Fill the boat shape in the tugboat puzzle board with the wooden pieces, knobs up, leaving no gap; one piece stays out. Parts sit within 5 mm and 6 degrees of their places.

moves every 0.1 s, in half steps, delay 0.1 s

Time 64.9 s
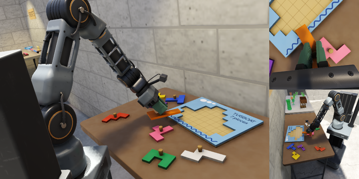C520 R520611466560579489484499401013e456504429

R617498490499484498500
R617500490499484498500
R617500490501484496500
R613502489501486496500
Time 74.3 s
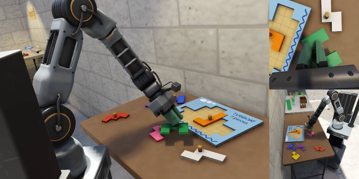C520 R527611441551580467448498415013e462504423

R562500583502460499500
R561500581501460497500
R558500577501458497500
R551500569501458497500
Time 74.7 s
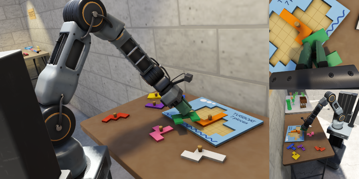C520 R541611461559579486478499402013e468510429

R540504556501462497500
R529508543501466497500
R518520528500474500500
R511528515500484500500
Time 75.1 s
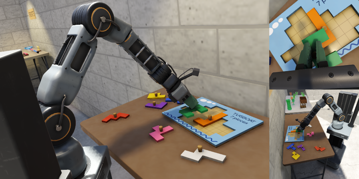C520 R549612472562579502505499400013e472513431

R504532505
R501528502500498500500
R498518501
hold
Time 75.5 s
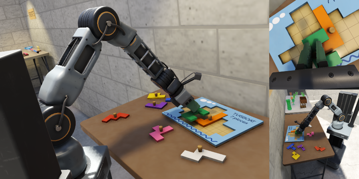C520 R550618473561579505509499400013e474516433

hold
hold
hold
R501504497
R503508497
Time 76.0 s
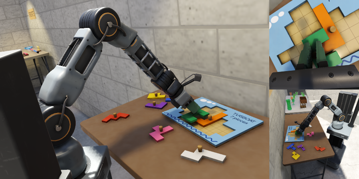C520 R550619473561579505510499400013e475516433

R504510499
R503508501
R500508500
R500508500
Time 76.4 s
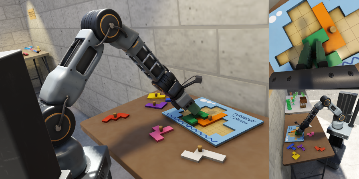C520 R550621473561579505510499400013e476517433

R498510501
R500510500
R500508500
R500506500
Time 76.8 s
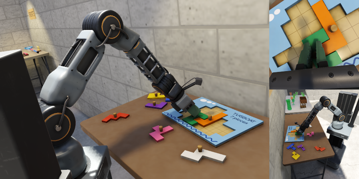C520 R550623473561579505510499400013e476518434

hold
hold
R500500500501502502525
hold
R500500500500500500500
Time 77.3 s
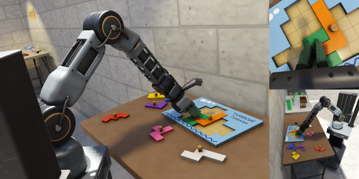C520 R550623473561579505509499400013e477519434

hold
R500500500
hold
hold
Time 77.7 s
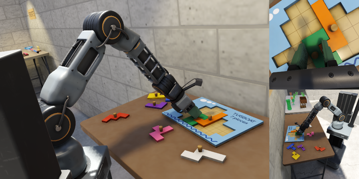C520 R550623473561579505509499400038e477519434

hold
R500488500
R499474498500502500500
R497464486502510499500
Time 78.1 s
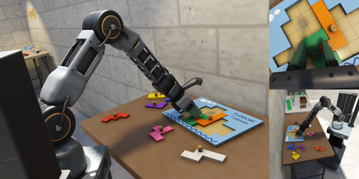C520 R550622473561579505509499400038e476518434

R494464468501520497500
R492468446499530498500
R489476430498536501500
R486486414499540503500
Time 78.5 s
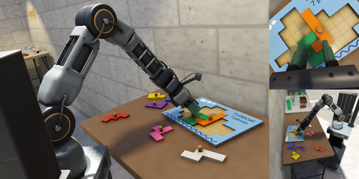C520 R549615465562578495493499400038e473514431

R485492406501540502500
R484496402501542502500
R484498402498542501500
R482502403498540501500
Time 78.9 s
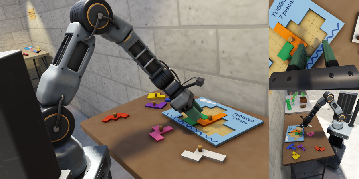C520 R546613445557579478464500407038e471509425

R482504405500540500500
R482506409500540500500
R482508417497540499500
R484512429497540499500
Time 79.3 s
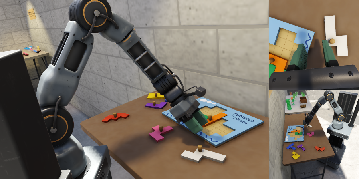C520 R543614425548579462438499421038e472507419

R487514443497538499500
R491514461497530499500
R494512475499520498500
R498506488500510500500
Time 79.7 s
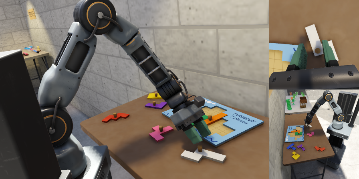C520 R540616414538578450421499438038e475509417

R499502496500504500500
hold
hold
R502510499
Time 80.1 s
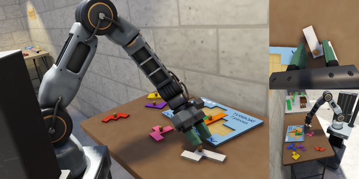C520 R540617413537578449419499441038e476509417

R501520497
R501528497499500503500
R502528499
R500524500
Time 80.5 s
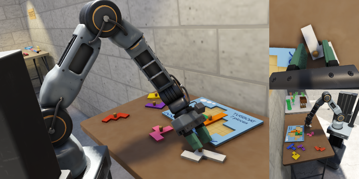C520 R540622413536578449419498441038e479512418

R500516500
hold
R500502500
hold
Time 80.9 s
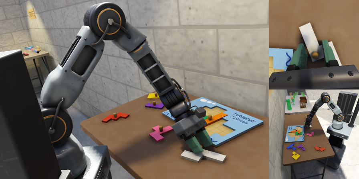C520 R540624413536578449419498441038e480514419

hold
R500500500500500500462
hold
hold
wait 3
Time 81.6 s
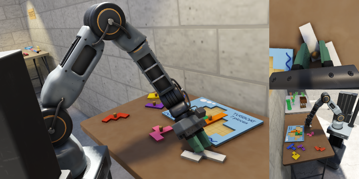C520 R540624413536578449419498441021e480513419

hold
hold
hold
hold
R500484500
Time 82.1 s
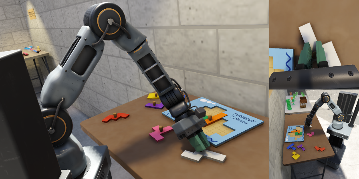C520 R540624413536578449419498441013e480513419

R500466500500498500500
R501454502500490500500
R504452505499480498500
R508460510500472500500
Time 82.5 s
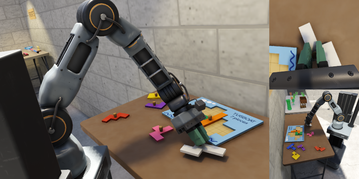C520 R541617413539578451422498437013e476510417

R509470514500464500500
R511480515501462502500
R512488517501460502500
R512494517501460504500
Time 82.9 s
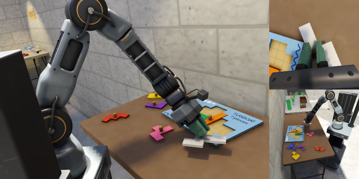C520 R543611416549578462441498419013e470505414

R510498518502460506500
R510498518502460506500
R510498518502460506500
R510498518502460506500
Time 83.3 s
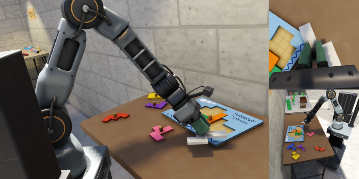C520 R545611420555581478467497406013e468503412

R510498518502462506500
R511498520501460504500
R511496520501460504500
R508498518501460504500
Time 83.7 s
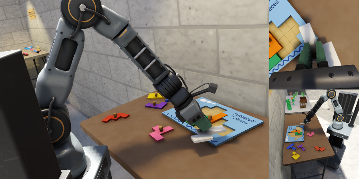C520 R547610424555583497499498400013e468503409

R508498518503460501500
R506500517502460499500
R506500517502462499500
R506502519503460497500
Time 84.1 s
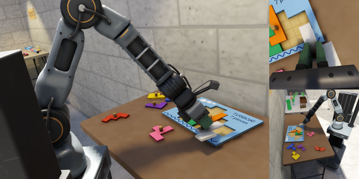C520 R549610428554583512525499403013e469503407

R506502519503460495500
R506502517502462493500
R506502517503462495500
R506502517504460494500
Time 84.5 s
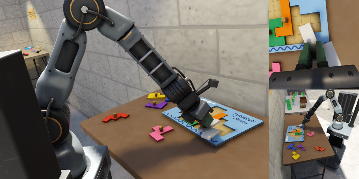C520 R550611432550581529551499414013e471504406

R505500515504460494500
R503498516503460495500
R503500516503460497500
R504500518503460497500
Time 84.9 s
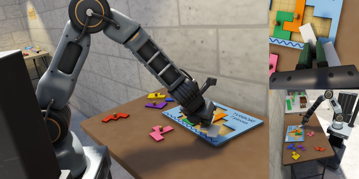C520 R551611436541579547576499435013e476507404

R503500516503462497500
R503498516502462499500
R503500516500460500500
R504500513500460500500
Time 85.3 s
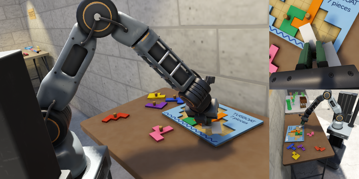C520 R552611439529577556590499456013e479509403

R504500513500460500500
R504498513500460500500
R503500514500462500500
R502500512500462500500
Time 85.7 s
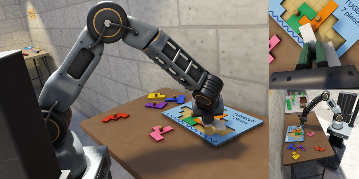C520 R552611442509578563599498488013e485514403

R502502512500460500500
R501504510498462501500
R500510506498468501500
R499518504500478500500
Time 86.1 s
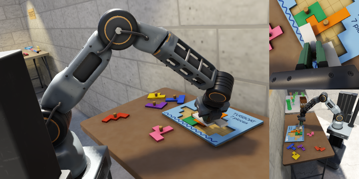C520 R553612444493578562599499512013e489518404

R501528502502486499500
R500532500500494500500
R500528500500498500500
R500516500
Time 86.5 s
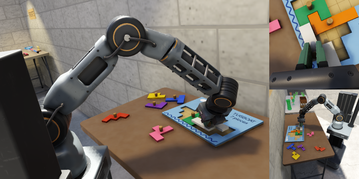C520 R553617444488578562598499521013e493523405

R500506500
hold
hold
R500502500
R501506502498500501500
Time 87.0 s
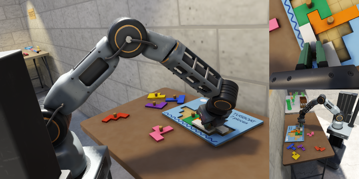C520 R552619444488578562598499521013e494524405

R503508501
R502508499
R500508500
R500508500
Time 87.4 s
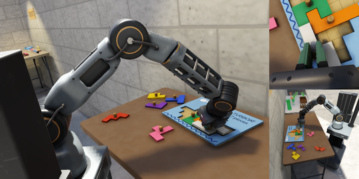C520 R553621444488578561598499521013e495525405

R500508500
R500508500
R500508500
R500508500
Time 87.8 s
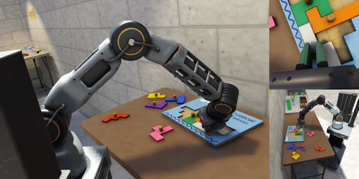C520 R553622444488578561598499521013e495526405

R500504500
hold
hold
R500500500500500500525
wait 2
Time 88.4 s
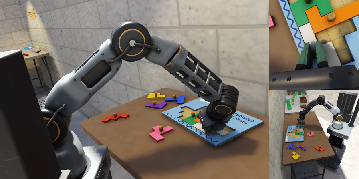C520 R553623444488578561598499521014e496527405

hold
hold
hold
hold
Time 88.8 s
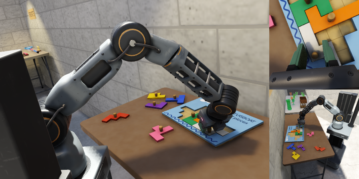C520 R553623444488578561598499521038e496527405

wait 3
R498486501
R496474501
R484466510500498500500
R469464521500494500500
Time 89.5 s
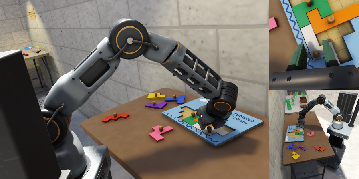C520 R552620444488578561598499521038e495525405

R445468538500492500500
R424476551500492500500
R411486562500490500500
R406492566500490500500
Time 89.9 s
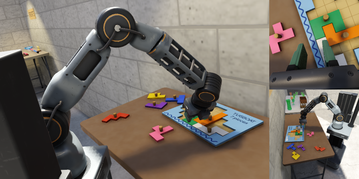C520 R537613455484578560596499528038e485515410

R405496564501490502500
R402498565501490502500
R404498564503490501500
R404500564503490501500
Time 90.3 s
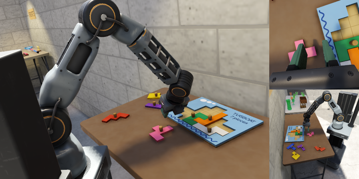C520 R516613468479578559594499534038e475509416

R405500564503490501500
R404500566503490501500
R406498566503490501500
R404500564501490502500
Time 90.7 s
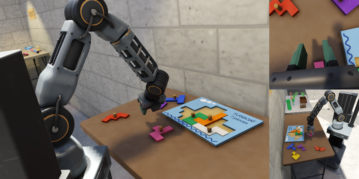C520 R498613480475577559592499540038e469506421

R404500564501490502500
R405502564503490501500
R406504566503490501500
R407506563500490500500
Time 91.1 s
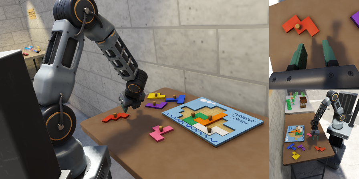C520 R475613495470577557588499547038e459505429

R421510554499490498500
R436514543499492498500
R457514529500494500500
R475512519500496500500
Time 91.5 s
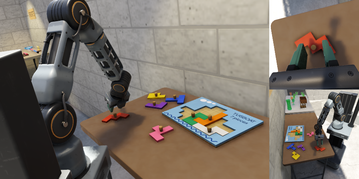C520 R461616503468578554585499552038e454506434

R491506510
hold
hold
R500510500501498502500
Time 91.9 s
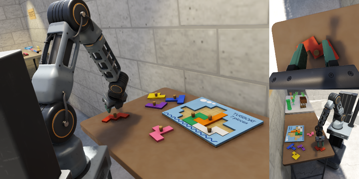C520 R459617505467578554585499553038e453507436

R501520502
R501528504
R503528501
R500524500
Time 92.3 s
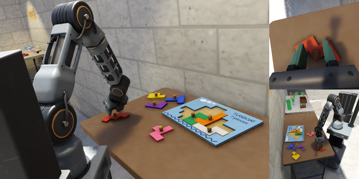C520 R459621505466577554584499554038e455509439

R500516500
R500508500
hold
hold
